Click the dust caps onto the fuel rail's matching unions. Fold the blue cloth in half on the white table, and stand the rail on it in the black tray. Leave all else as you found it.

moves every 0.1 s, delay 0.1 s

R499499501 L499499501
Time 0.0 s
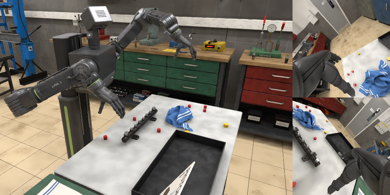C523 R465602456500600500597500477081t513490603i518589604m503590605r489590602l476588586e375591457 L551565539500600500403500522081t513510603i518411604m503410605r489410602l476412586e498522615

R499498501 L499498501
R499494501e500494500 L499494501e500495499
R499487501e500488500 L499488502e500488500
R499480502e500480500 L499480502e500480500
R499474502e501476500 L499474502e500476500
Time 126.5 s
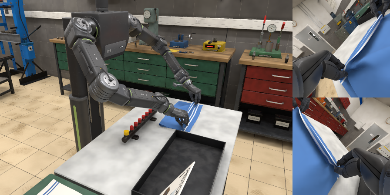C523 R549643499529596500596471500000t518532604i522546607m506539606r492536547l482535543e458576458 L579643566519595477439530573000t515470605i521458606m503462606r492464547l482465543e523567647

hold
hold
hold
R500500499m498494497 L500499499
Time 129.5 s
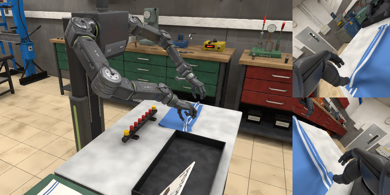C523 R553630499529596500596471500037t513515604i520564605m505564605r492534555l482533550e461569455 L581630563519596478438529573037t513485605i520436606m505436605r492466555l482467550e529556647

L498499499
hold
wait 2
L497503500503498503500
L496507500506497506500
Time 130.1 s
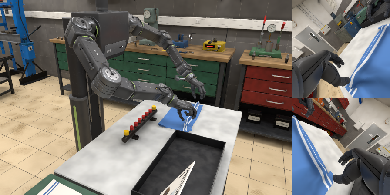C523 R553630499529596500596471500037t513515604i520564605m505564605r492534555l482533550e461569455 L581631563518596479438528573037t513485605i520436606m505436605r492466555l482467550e530556647

L494510501510495509500
L493512502512494511500
L493514502510495509500
L495516501507497507500
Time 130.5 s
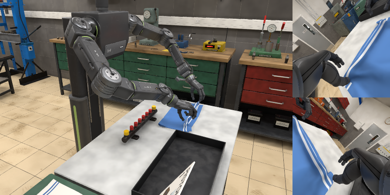C523 R553630498529596500596471500037t513515604i520564605m505564605r492534555l482533550e461569455 L579635564508599491431512571037t513485605i520436606m505436605r492466555l482467550e534553642

L496518501
L498518501
L498513500
hold
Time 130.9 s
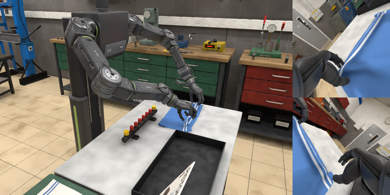C523 R553630499529596500596471500037t513515604i520564605m505564605r492534555l482533550e461569455 L578642565505600495430507571037t513485605i520436606m505436605r492466555l482467550e535556639

hold
hold
Lt500497500i500504500m500502501
Lt500495500i500506500m500504501
Lt500495500i500506500m500505500
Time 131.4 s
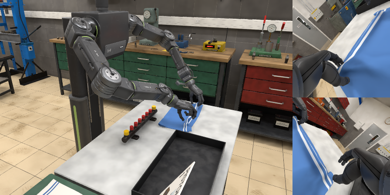C523 R553630498529596500596471500037t513515604i520564605m505564605r492534555l482533550e461569455 L578642564505600495430507571033t513483605i520439606m505437606r492466555l482467550e535556639

Lt500495500i500506500m500506500
Lt500495500i500506500m500506500
Lt500495500i500506500m500505500
Lt500495500i500507500m500506500
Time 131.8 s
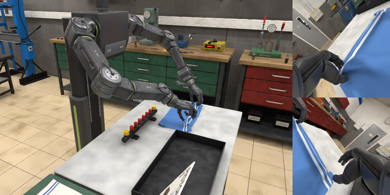C523 R553630499529596500596471500037t513515604i520564605m505564605r492534555l482533550e461569455 L578642564505600495430507571019t513477605i520447606m505445606r492466555l482467550e535556639

Lt500495500i500507500m500506500
Lt500495500i500507500m500506500
Lt500495500i500507500m500506500
Lt500495500i500507499m500506500
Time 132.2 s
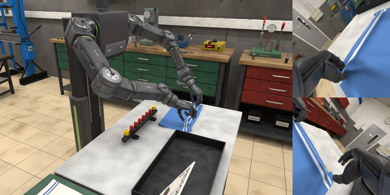C523 R553630499529596500596471500037t513515604i520564605m505564605r492534555l482533550e461569455 L578642564505600495430507571007t513472605i520454606m505451606r492466555l482467550e535556639

Lt500495500i499508498m500506500
Lt500494499m500506499
Lt500492499m500507499
Lt500496499m500508499
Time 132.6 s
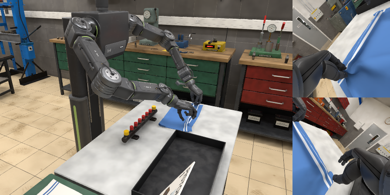C523 R553630499529596500596471500037t513515604i520564605m505564605r492534555l482533550e461569455 L578642564505600495430507571002t513471606i520459605m506455607r492466555l482467550e535556639

Lt500491498i499503499m499505498
Lt500486496i498506498m499507496r500500498l500500498
Ll501500498
Lr500500497
Lm499507496l501499498
Lr500500498l500500498
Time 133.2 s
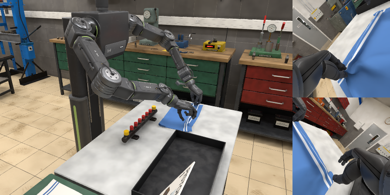C523 R553630499529596500596471500037t513515604i520564605m505564605r492534555l482533550e461569455 L578642564505600495430507571000t513471606i520460605m505456607r492466552l483467547e535556639

Lr500500498l500500498
Lr500500498l500500498
Lr500500498
L499499500500499499500
L502494501497498496500r499499499l500499499
L506489502493497492500
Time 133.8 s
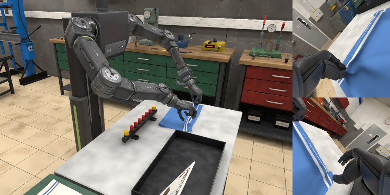C523 R553630498529596500596471500037t513515604i520564605m505564605r492534555l482533550e461569455 L579641564507599493429510570000t513471606i520460605m505456606r492466549l482466545e534557640

L511489503490496489500
L514494503488496487500r500499499
R499499500 L513501502489496487500
L508507503491497489500
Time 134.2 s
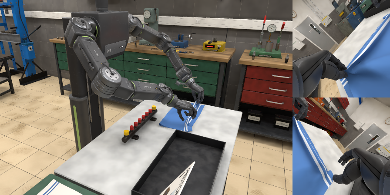C523 R553630499529596500596471500037t513515604i520564605m505564605r492534555l482533550e461569455 L584639565520596482429527565000t513471606i520460605m505456606r492465548l482466544e528563644

L500509505
L493510506
L488508506e492506504
L487506505
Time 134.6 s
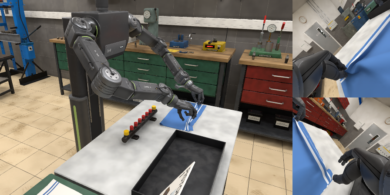C523 R553630499529596500596471500037t513515604i520564605m505564605r492534555l482533550e461569455 L582642567526594478430534562000t513471606i520460605m505456606r492465548l482466544e523569645

L490503504
hold
hold
Lt501487496
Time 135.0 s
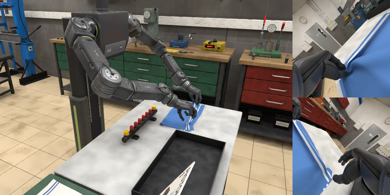C523 R553630499530596500596470500037t513515604i520564605m505564605r492534555l482533550e461569455 L581643567526594478430534562000t513470606i520460605m505458605r492465548l482466544e521569646

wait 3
L500500498t501490497i499503499m500502499
L501500497t500500498i501493501m501492500r500501502l500500501
L502500497t500511499i500481501m501483500r500501505l500501504
L503499497t500515499i500478500m500480500r500501504l500501505
L502499497t500517500i500485499m500484500l500500503
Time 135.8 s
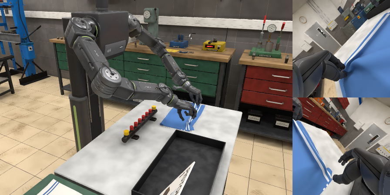C523 R553630499529596500596471500037t513515604i520564605m505564605r492534555l482533550e461569455 L581643567526594478429534562011t513473604i521450607m506448605r492466551l482467546e522570645

L502500497t500515500i499490499m500492500r500500502l500500501
L501501498t500513500l500500501
L501501498t501512500r500500502
L501501498t501512500
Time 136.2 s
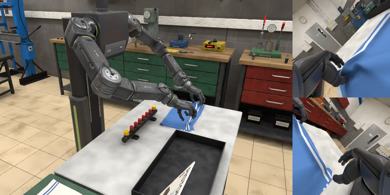C523 R553630498530596500596470500037t513515604i520564605m505564605r492534555l482533550e461569455 L583643565526594478430534562034t512482603i520437606m506436605r492466554l482467549e523570644

L502501498r500500501l501500501
L502501498t501510501
L501502498t501509501
L501502498
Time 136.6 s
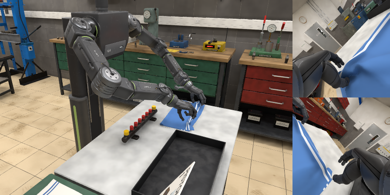C523 R553630498530596500596470500037t513515604i520564605m505564605r492534555l482533550e461569455 L584642565526594478430534562039t513487603i520436606m506436605r492466555l482467550e524569644

L500501498t501506501
L500495499
L500487499t501504502
L499479500
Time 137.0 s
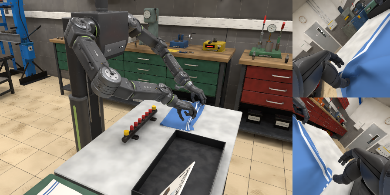C523 R553630498529596500596471500037t513515604i520564605m505564605r492534555l482533550e461569455 L584642564525594478429534562042t513491604i520436606m506436605r492466555l482467550e524568644

L499474500t500496500
L498474500t499493500
L499477500t499493499
L499485499
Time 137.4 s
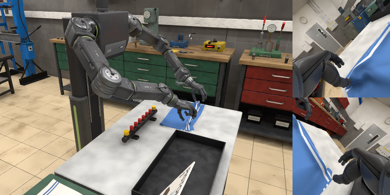C523 R553630499530596500596470500037t513515604i520564605m505564605r492534555l482533550e461569455 L584633564526594478429534562039t513488605i520436606m506436605r492466555l482467550e526563647

L499493500
hold
hold
hold
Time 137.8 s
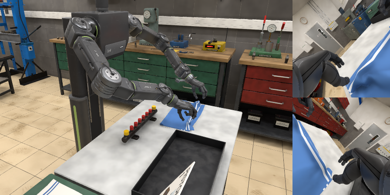C523 R553630499529596500596471500037t513515604i520564605m505564605r492534555l482533550e461569455 L584631564526594478430534562036t513485604i520436606m506436605r492466555l482467550e526561647

R495490502500501501500t500496500i500504500m500504500 L494489502501499501500t500504500i500496500m500496500
R490482505500503503500 L488480505502497503500
R481482511501508506500t500497500e502492496 L477480511505494507500
R473489516502512509500e503497500 L466488517507491512500
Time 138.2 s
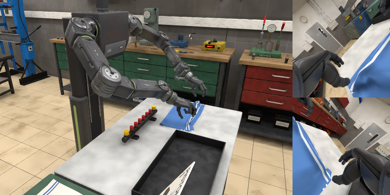C523 R549626501525597499597475494044t513511604i520567605m505568606r492534555l482533550e461567454 L579625567522596482425528560044t513488604i520433606m506432605r492466555l482467550e526557650

R468495520502515511500 L458496522510489515500
R466498521502516512500 L456501523511489516500
R466500521502516513500 L459509521510490515500
R466503520502516513500 L465517517509491513500e500497502
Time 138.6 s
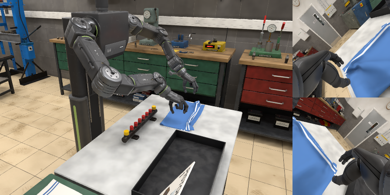C523 R539625507513599499597487477044t513511604i520568605m505568606r492534555l482533550e462569456 L566626575508600494415510553044t513489604i520432606m506432605r492466555l482467550e524551655

R469511519502515512500 L476526512506494509500
R474519516501513510500e504514515 L486528507
R482526511501508506500e501513514 L493522503
R489527506500504503500e499511510
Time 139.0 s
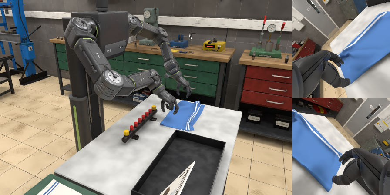C523 R530631513501600500593499462044t513511604i520568605m505568606r492534555l482533550e463574461 L560635578500600500412500548044t513489604i520432606m506432605r492466555l482467550e525554654

R494519502
hold
R498502500
hold
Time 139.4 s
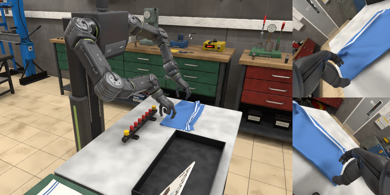C523 R528636514500600500592500461044t513511604i520568605m505568606r492534555l482533550e462576462 L560636578500600500412500548044t513489604i520432606m506432605r492466555l482467550e525554654

R499500500
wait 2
R500505499 L505508497
R501511498 L510517495
R502516497 L510523495
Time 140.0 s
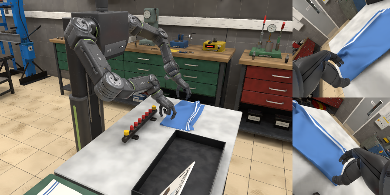C523 R529637514500600500592500461044t513511604i520568605m505568606r492534555l482533550e462577463 L561638578500600500412500548044t513489604i520432606m506432605r492466555l482467550e525556652

R502518497 L506522497
R502517498 L501515499
R501514498
R500509498
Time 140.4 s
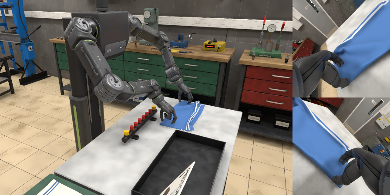C523 R530643513500600500592500461044t513511604i520568605m505568606r492534555l482533550e462579465 L563644577501600500412501548044t513489604i520433606m506432605r492466555l482467550e526559650

hold
Lm499500500
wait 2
Rt500506500i500495500m500495500 Lt500495500i500505500m500505500
hold
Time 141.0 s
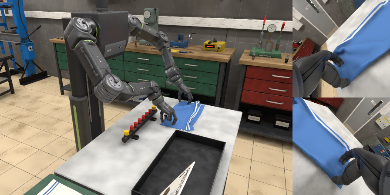C523 R530644513501600500592499461042t513512604i520567605m505567605r492534555l482533550e462579465 L563644577501600500412501548043t513488604i520433606m505433605r492466555l482467550e526559650

Lt500495500i500505500
Rt500505500i500495500m500496500 Lt500496500i500506500m500504500
Rm500496500 Lt500496500i500506500m500504500
Rt500504500i500495500m500496500 Lt500496500i500506500m500504501
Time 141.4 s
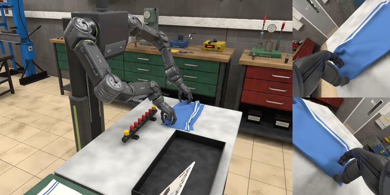C523 R530644513501600500592499461032t513517605i520562605m505562605r492534555l482533550e462579465 L563644577501600500412501548032t513483604i520439606m505438605r492466555l482467550e526559650

Rt500504500i500495500m500496500 Lt500496500i500506500m500504501
Rt500505500m500496500 Lt500496500i500507499m500504500
Rt500505500i500495500m500496500 Lt500496500i500507500m500505500
Rt500505500i500495500m500496501 Lt500496500i500506500m500505500
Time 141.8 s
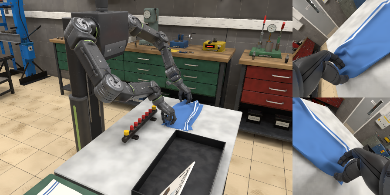C523 R530644513501600500592499461022t512522605i520557605m505557605r492534555l482533550e462579465 L563644577501600500412501548021t513478605i520446606m505444605r492466555l482467550e526559650

Rt500505500i500495500m500496501 Lt500495500i500505500m500505500
Rt500505500i500495500m500496500 Li500507499m500505500
Rt500505500i500495500m500495500 Lt500495500i500507500m500505500
Rt500505500i500495500m500495500 Lt500495500i500506500m500505500
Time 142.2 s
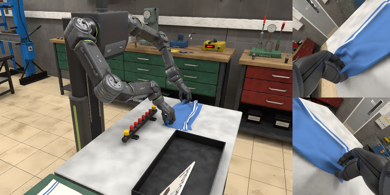C523 R530644513501600500592499461012t512527605i520552605m505552605r492534555l482533550e462579465 L563644577501600500412501548011t513474605i520452606m506450605r492466555l482467550e526559650

Rt500506500i500494500m500495500 Lt500495500i500506500m500505500
Rt500506500i500494500m500495500 Lt500493500i500508499m500505500
Rt500507499i500494500m500495500 Lt500492499i500508498m500506500
Rt500509499i500493500m500494500 Lt500497499i499504499m500506500
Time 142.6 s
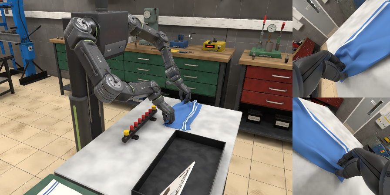C523 R530644513501600500592499461006t512529606i520547606m506548606r492534555l482533550e462579465 L563644577501600500412501548005t513472606i521457606m506454606r492466555l482467550e526559650

Rt500504499i500493499m500494500 Lm500506499
Ri499492498m500499499 Li499500500m500507499
Rt501512497m499495498 Lt500492499i499504499m499502499
Rt501516496i497493498m499495498r500500498l501500498 L499501500t501487497i499506498m499503498r500500499l500500498
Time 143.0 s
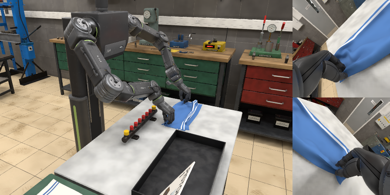C523 R530644513500600500592500461002t512529606i521542606m505546606r492534555l482533550e462579465 L563644577501600500412501548002t512473606i520458606m506458606r492466555l482467550e526559650

Rm499494498 Lr500500497
Rr500500497 Lt501487496i498506498m499504498
Rl500500498 Ll500500498
Rr500500498 Lr500500498
Rt502515496r500500498l500500498 Lr500500498l501500498
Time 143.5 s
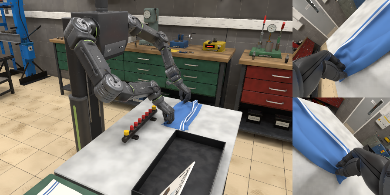C523 R530644513500600500592500461001t512530606i520542605m505545606r492533552l482533547e462579465 L563644577500600500412500548001t512472605i520459605m505457605r492466552l482467547e526559649

Rr500500498l500500498 Lr500500498
R499495499t502517494i498494497m500494497r500500498 L499494500t502485495i498507497m500505497r500500498l500499498
R499483499t502518494m500493497r500500498l501501498e503492494 L500481500m500506497r500500498l500500498
R499471499i498493497r500501498e504488491 L500470500r500499498l500500498
R499465500l500501498e505486490 L499465500500500500500l500499498
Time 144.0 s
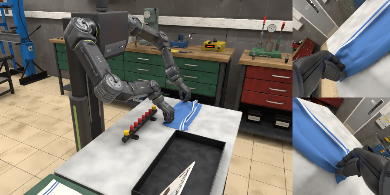C523 R530639513500600500592500461000t511530606i520541605m505544605r492534549l482534544e462577463 L563639577500600500412500548001t512471605i520458605m505457606r492466549l482466544e526557651

R498471500 L497471500r500499499l500499499
Rr500501499 Lr500499499l500499499
Rl500501499
Lr499499499
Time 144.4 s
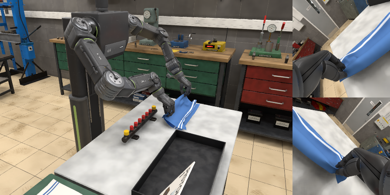C523 R530632513500600500592500461000t511530606i520541605m505544605r492535548l482535543e463574461 L563632577500600500412500548001t512471605i520458605m505457606r492465548l482465543e526553653

R499499500r499501499
L499499500
R499497499 L499497499
R502490495 L502489495500501500500
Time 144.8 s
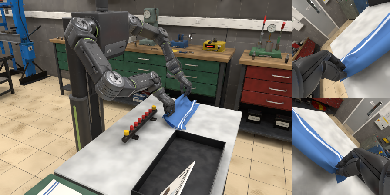C523 R530632513500600500592500461000t511530606i520541605m505544605r491536547l482535542e463574461 L563632577500600500412500548001t512471605i520458605m505457606r491464547l482465543e526553653

R506480489500499500500r500501500 L506479489
R510468482500498500500e504479485 L510467482500503500500
R513459478e509463479 L513458478500503500500
R515452475501498500500e514448476 L515453475500504500500
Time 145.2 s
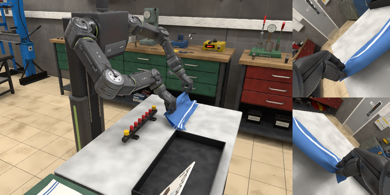C523 R533623508500600500593500463000t511530606i520541605m505544605r491536547l482535542e464568457 L566622572500600500414500550001t512471605i520458605m505457606r491464547l482465543e528551652

R515450475501498500500e515439477 L515451474500504500500
R515450474500498500500e512436479 L515451474500504500500
R515451475500498500500e506446484 L515451475500504500500
R514453476500498500500e500457487 L514454477500504500500
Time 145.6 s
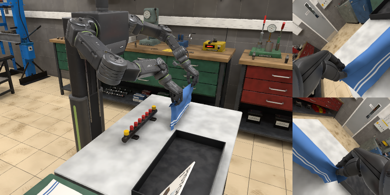C523 R538608500501600500594499465000t511530606i520541605m505544605r491536547l482535542e468547449 L571608564500600500416500554001t512471605i520458605m505457606r491464547l482465543e533547648

R512458479e496471490 L513458478500504500500
R509468483 L509468484
R506479489500499500500 L505479489500502499500
L502489495
